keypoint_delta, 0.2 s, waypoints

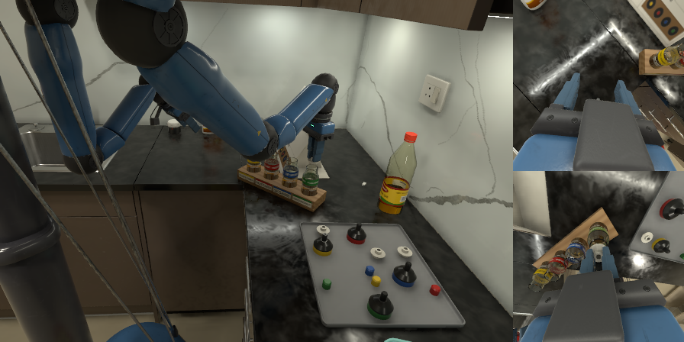R 207 438 912, 0 100 0, 46 0 -89, 17. L -230 430 1118, 44 79 42, 70 0 -72, 66. Base. Camera 616, 2 48 88, 100 -5 0

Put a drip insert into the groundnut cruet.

R499510500502501497498501505 L500500500 B500500500
